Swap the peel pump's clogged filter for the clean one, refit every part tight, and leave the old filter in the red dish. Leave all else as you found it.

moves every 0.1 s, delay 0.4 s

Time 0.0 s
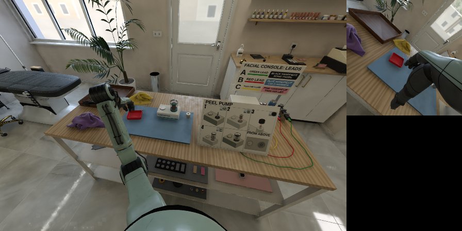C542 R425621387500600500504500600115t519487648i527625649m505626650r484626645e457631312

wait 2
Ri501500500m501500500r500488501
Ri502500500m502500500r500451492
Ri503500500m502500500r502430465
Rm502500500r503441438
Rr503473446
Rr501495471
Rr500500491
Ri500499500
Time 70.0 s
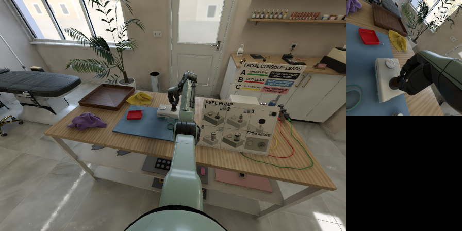C542 R498636443500600501436499577019t520536648i530575649m508573649r486552568e510602339

R500500499500515500500i500501500m500501500
R500500499500521500500t501498500i500503500m500502500
R500500499500523500500
R500500500499526500500t500499500i500501500m500501499
R500501500499531500500i500499500
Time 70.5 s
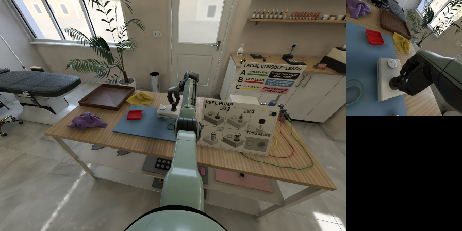C542 R498636443500600500434500576023t519534648i531577649m508575650r486551568e512597341

R499501500500535499500
R499500500500537499500m500501500r500499502
R499499500500538499500i500501500m500503501r500499505
R500500500500538499500r500499506
R500500501500538499500i500502500r500499506
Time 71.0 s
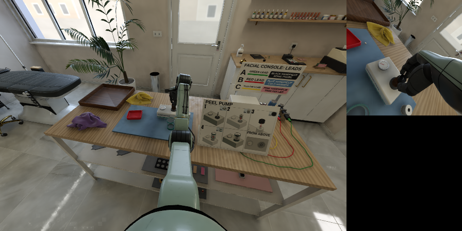C542 R498636443499600500481500598027t520532648i531578649m508577649r486551568e506612336

R499499501499538499500m500501500r500499505
R499499500499535498500r500499505
R500499500500530498500
R500500500500526499500
R500499500499524499500m500499500r500500501
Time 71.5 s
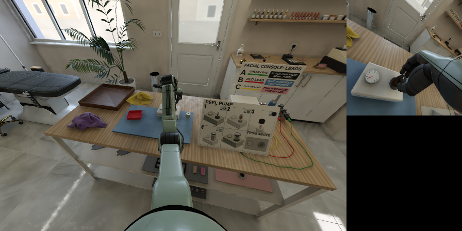C542 R498636443498600500556501583029t520532648i531580649m508580650r486549576e492612336

R500499500499518499500t500504500i500497500m500495500
R500499500500510499500
Rt500501500i500497500m500495500
Rt500498500i500497501m500495500
Rt500498500i500497501m500495500
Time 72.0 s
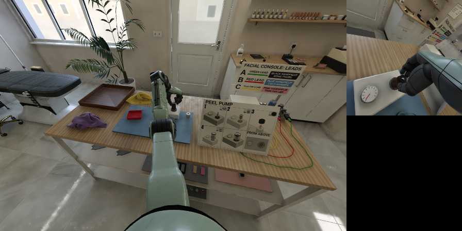C542 R498636443500600500587500549029t520532648i531580649m508580650r486549579e486599340

Ri500496500m500500499
Ri500494499m500501499
R499500500500492500500t500501500i500498500m500499500
R499500500500483500500t500506499i499497499m500495499r500500499
R500501499500478501500t501511498i499495498m500493498r500500496
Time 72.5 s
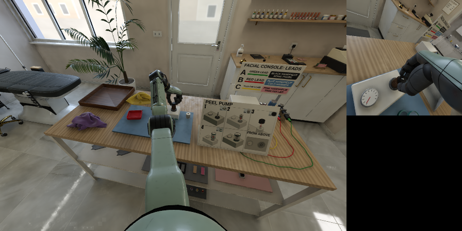C542 R498636443500600500590500544023t519532649i531575650m508573651r486549579e485594341

R500500499500477501500t501515496i499492497m499491497
R500500499500474500500t501515496i499491497r500500496
R499500500500468500500t500514496r500500497
R500500500500464500500r500500497
R500500499500462501500r500501497
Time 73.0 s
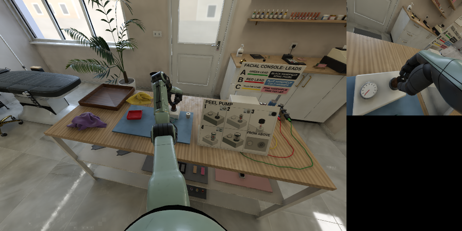C542 R498636443500600500575500566020t520534649i531574650m508573650r486549577e487604339

R500500499500461501500
R500500499500462501500r500501497
R500500499500462501500
R500500499499462501500t499513497r500501497
R500500499499467501500
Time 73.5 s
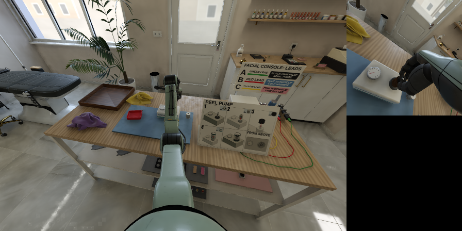C542 R498636443501600500521500598019t520535648i531574650m507572650r486549572e496615334

R501500499500472501500
R501500499500474501500
R501500499499476501500t500510497i499494498m500494497r500501499
R501500499499484501500t500503499i500498499m500498499r500501500
R501500499499492501500t500499500i500501500m500501500r500500501
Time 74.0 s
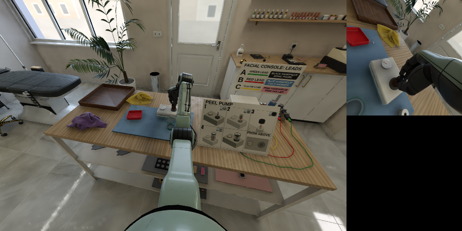C542 R498636443501600500454500589019t519535648i531573650m507572650r486551568e507608337

R501500499499499500500r500499501
R500500499500504500500t500499500i500501500m500501500
R500500499500513500500t500499500
R500500499500520500500t500497500i500502500m500503500
R500500500500523500500t500497500i499504500m500504500
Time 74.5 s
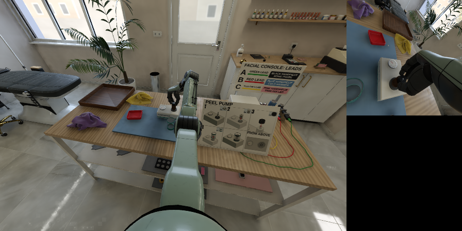C542 R498636443500600500429500571022t520533648i532575650m507574650r486551568e512595341

R500501500500525500500t500498500
R500501500499530500500t500501500i500503500m500503500r500499502
R499500500499534500500t500501500m500503499r500499506
R499499500500537499500i500501500r500498507
R499500500500538499500m501501500r500499507
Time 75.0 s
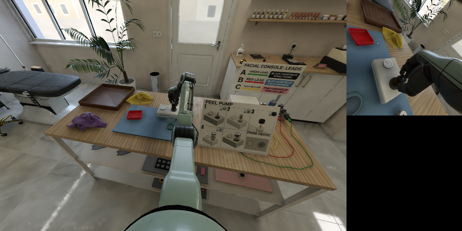C542 R498636443500600500455500589028t520530648i531578650m507578650r486551568e509606338

R499501500500538499500r500499505
R499500501500538499500
R499499500499538499500r500500502
R500499500499536499500
R500499500500531498500
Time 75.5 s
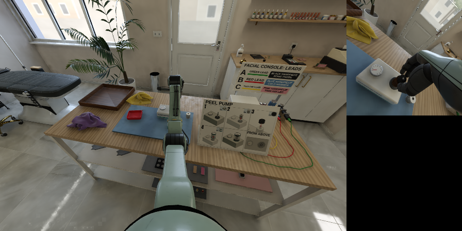C542 R498636443499600500521500598031t520531648i531581650m508581650r486548577e499615334

R499500500500526498500
R499500500499525499500i500499500m500499500
R499499500499519499500t500503500i500496500m500495500
R500499500500511499500t500504500i500495500m500494500
R500500499500505500500t500504500i500495500m500494500
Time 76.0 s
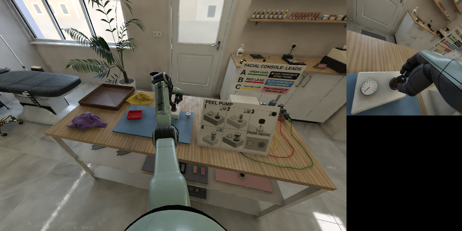C542 R498636443499600501576500565030t520531648i531581650m508581650r486548579e489607338

Rt500499500i500495500m500494500
Ri500499500m500494500
Rt500504499i499498499m500498498
Rt501512497i499496498m499497497r500500497
R499500500500494500500t501514497i499494498m499495497r500500496
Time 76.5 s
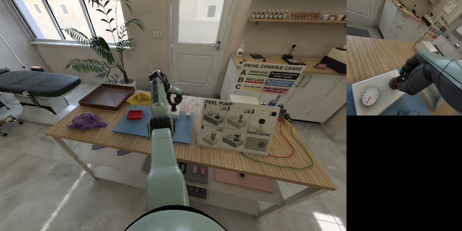C542 R498636443500600500590500544022t520534649i531576650m508575650r486548579e485594341

R500499501500484500500t501510498i499495499
R500499500500478500500r500500497
R500499500500477500500m500495498r500500497
R500500500500475500500t500511498i499493498m500494498r500500497
R500500500500469501500t500513497i499492498r500501497
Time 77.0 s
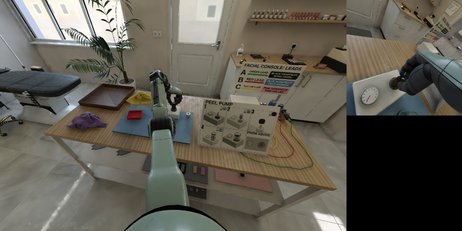C542 R498636443500600500587500550020t520535648i531575650m508574650r486548576e485596341

R500500500500464501500i499492497m500494497r500501497
R500500500500462500500t501513496m500493497r500501497
R500500500500461501500r500501497
R500500499500461501500
R500499499500461501500
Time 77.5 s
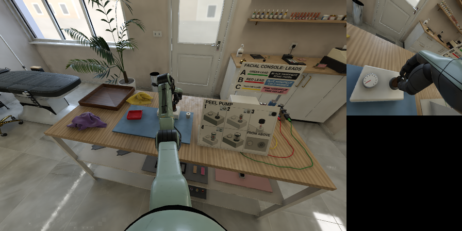C542 R498636443500600500550500587019t520535649i531574650m508573650r486549572e491611336

R500499500500462501500r500502499
R500499499500466501500
R500499499500471501500
R500499499500474501500
R500499499499475501500t500512497i499493498m500495498
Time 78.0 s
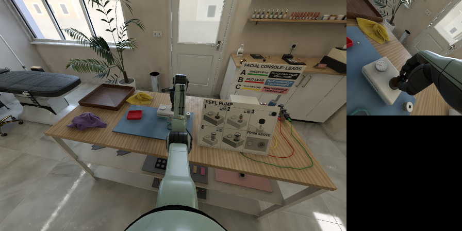C542 R498636443501600500479500598019t520535648i531574650m508573650r486550568e503613335

R500499499499481501500t500505499i500497499m500498499
R500499499500490501500t500499500i500501500m500500499
Rm500501500
R500500499500502500500t500499500
R500500499499510500500t500499500i500501500m500501500
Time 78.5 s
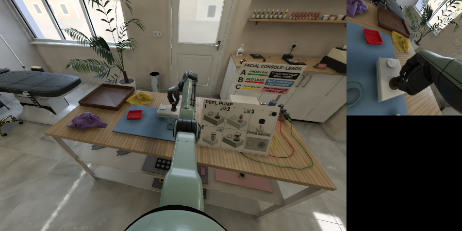C542 R498636443501600500432500573019t520535648i531574650m508573650r486552567e511599340

R499500499499518500500t500498500i500502500m500501500
R500500500500522500500t500497500i500503500m500503500
R500500500500523500500t500498500
R500500500500527500500t501500500r500500501
R499500500500532499500t500501500i500501500m500503500r500498505
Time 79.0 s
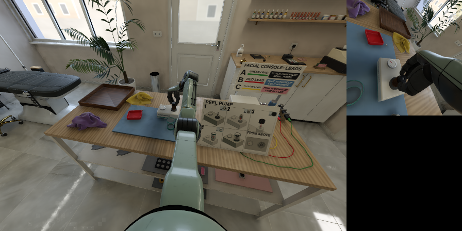C542 R498636443500600500436500577024t520533648i531577650m508576650r486552568e512598340

R499501500500536499500r500499506
R499500500500538499500i500501500r500499506
R500500500500538499500r500499506
R500500500500538499500r500498505
R500500500499538499500r500498504
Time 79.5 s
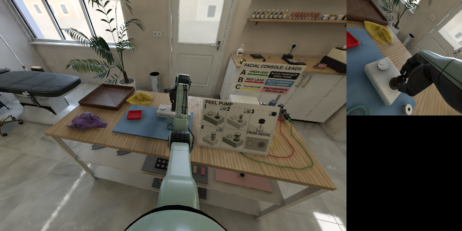C542 R498636443499600500484500599028t520532648i531580650m508579650r486551571e505612335

R499500500499537499500
R499500500500532499500
R500499500500527499500
R500499500499523499500
R500499500499522499500
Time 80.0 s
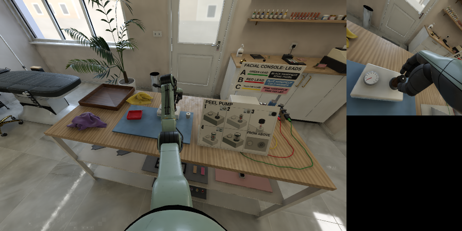C542 R498636443499600500553501585029t520532648i531580650m508581650r486548579e493613335

R499500500500518499500t500503500i500497500m500496500
R500500500500511499500t500504500i500495500m500495500
R500500500499505499500t500504500m500495500
Rt500499500i500495500m500495500
R501499500500500500500i500495500m500495500
